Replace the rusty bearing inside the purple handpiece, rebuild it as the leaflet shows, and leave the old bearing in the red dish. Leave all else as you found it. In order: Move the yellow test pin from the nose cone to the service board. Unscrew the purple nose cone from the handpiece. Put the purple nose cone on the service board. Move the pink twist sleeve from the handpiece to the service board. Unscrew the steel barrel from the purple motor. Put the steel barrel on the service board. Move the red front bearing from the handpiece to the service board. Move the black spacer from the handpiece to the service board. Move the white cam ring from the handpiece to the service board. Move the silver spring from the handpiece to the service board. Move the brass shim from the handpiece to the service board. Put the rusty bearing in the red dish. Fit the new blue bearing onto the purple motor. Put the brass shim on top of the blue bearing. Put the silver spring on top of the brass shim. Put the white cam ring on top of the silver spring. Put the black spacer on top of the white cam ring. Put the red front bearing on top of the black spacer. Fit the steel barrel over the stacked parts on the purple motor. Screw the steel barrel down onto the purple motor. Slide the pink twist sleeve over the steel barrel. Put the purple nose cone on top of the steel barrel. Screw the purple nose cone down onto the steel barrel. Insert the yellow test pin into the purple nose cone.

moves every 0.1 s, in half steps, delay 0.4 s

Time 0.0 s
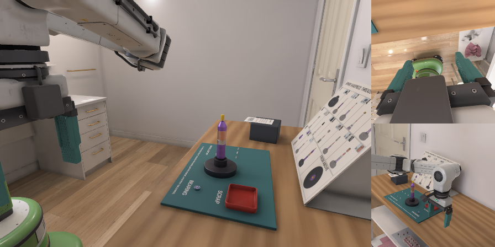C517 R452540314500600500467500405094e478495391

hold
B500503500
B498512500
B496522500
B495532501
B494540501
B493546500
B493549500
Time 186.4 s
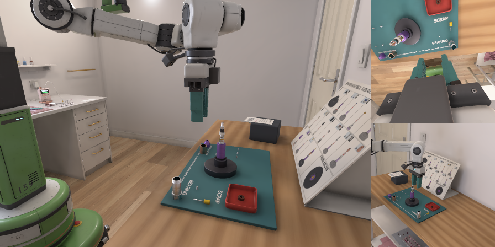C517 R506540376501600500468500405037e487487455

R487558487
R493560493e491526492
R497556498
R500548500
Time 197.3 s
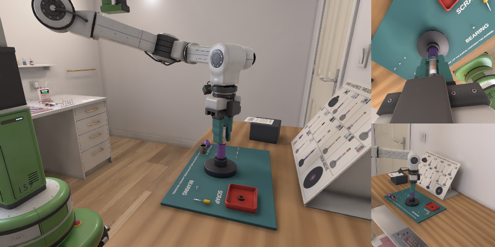C517 R528560398500600500409500458025e483491466

R498502499500620500500
R498502499500622500500e503492499
R498502499500622500500
R498502499500620500500e503490499
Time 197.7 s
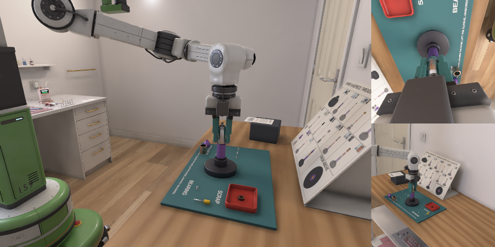C517 R528560398500600500410500544025e484488466

R498500499500620500500
R498500499500622500500e503490499
R500500500500614500500
R500500500500572500500
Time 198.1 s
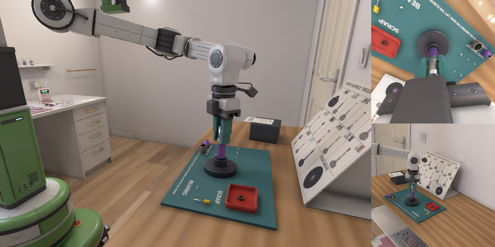C517 R527560398500600500476500597025e485486466

R500500500500528500500
hold
hold
R498500499500498500510
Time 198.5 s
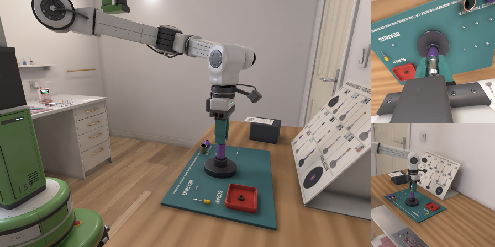C517 R527561398500600500555500583025e485485466

R498500499500500500506
hold
hold
R500500500500492500500
R500500500500452500500e500498500
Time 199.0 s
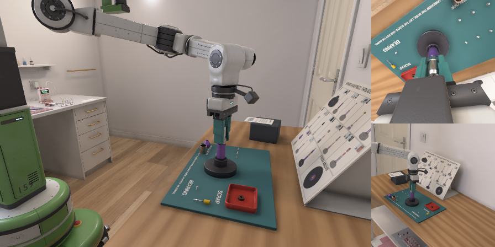C517 R527561398500600500559500581025e485485467

R500500500500412500500
R502498501500392500500
R499500502500388500500e497506505
R499498502500386500500
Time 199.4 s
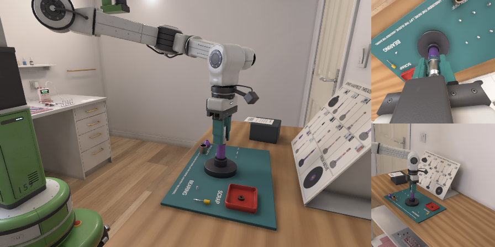C517 R527561397500600500555500584031e485485466

R500498500500386500500
R500500500500386500500e497510501
R500500500500388500500
R500498500500388500500
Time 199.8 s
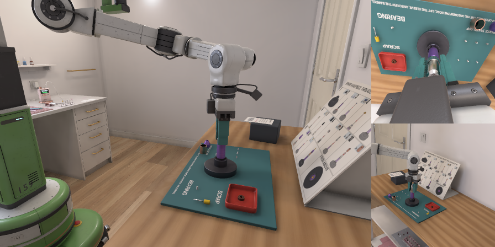C517 R527561398500600500480500598031e485486467

R498500499500386500500e498508499
R498500499500386500500
R500500500500388500500
R500500500500388500500e497512498
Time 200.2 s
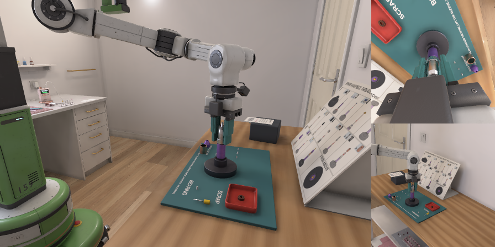C517 R527561398500600500414500552031e484489467

R500500500500386500500
R498498499500386500500
R500500500500386500500e497514498
R500498500500388500500
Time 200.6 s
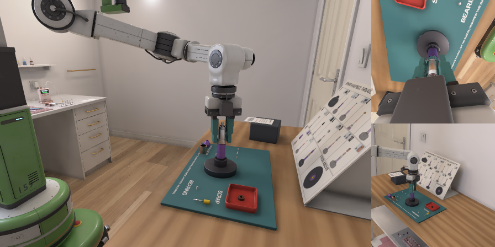C517 R527561398500600500404500472031e483491467

R500500500500388500500e497514498
R500500500500386500500
R500498500500386500500e496512500
R498500499500388500500
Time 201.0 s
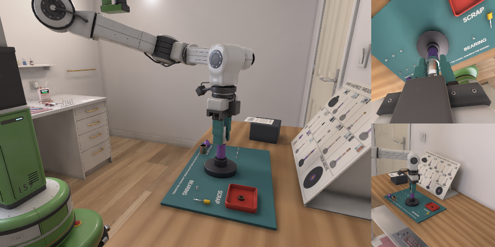C517 R528561398501600500456500410031e482495467

R497500501500388500500
R499500502500386500500e492520497
R500498500500386500500
R500498500500386500500e493518496
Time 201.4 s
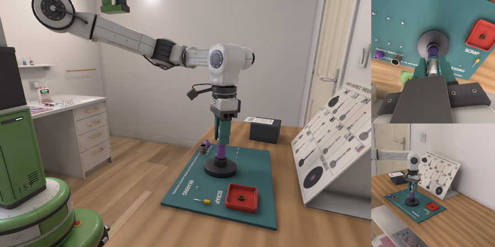C517 R528561398500600500536500407031e481498466

R498500499500388500500
R500500500500388500500e492520497
R500500500498394499500
R500500500500432500500
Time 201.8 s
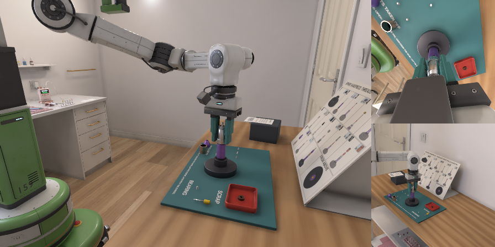C517 R527561398500600500596500474031e480502465

hold
R500500500500496500500
hold
R500498500
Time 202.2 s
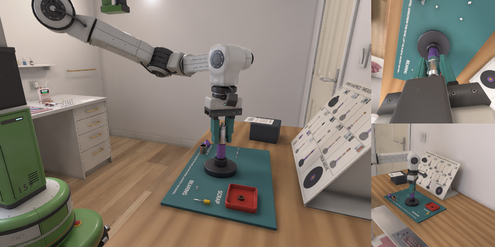C517 R527561398500600500592500539031e478507464

R500498500501502498469
hold
R500500500500500500500
hold
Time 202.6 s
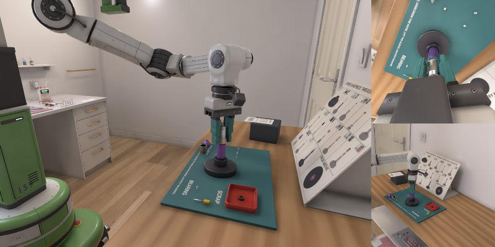C517 R527561398500600500590500543031e478507464

hold
hold
hold
hold
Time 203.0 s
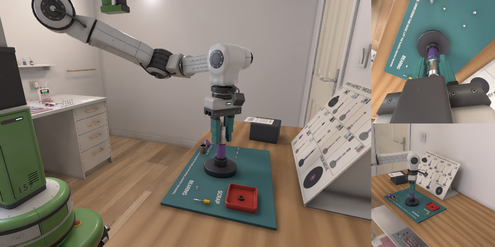C517 R528561398500600500590500543031e478507464

R498498499500508500500
R498498499500546500500
R498498499500588500500e507478507
R499500502500608500500
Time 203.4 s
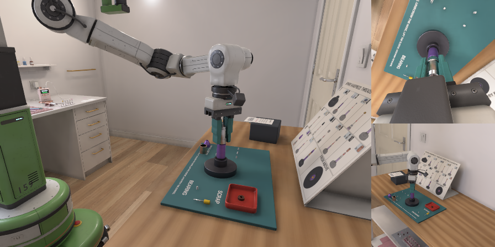C517 R528561398500600500590500543025e478507464

R499500502500612500500
R500500500500614500500e509476504
R500500500500614500500
R500500500500612500500
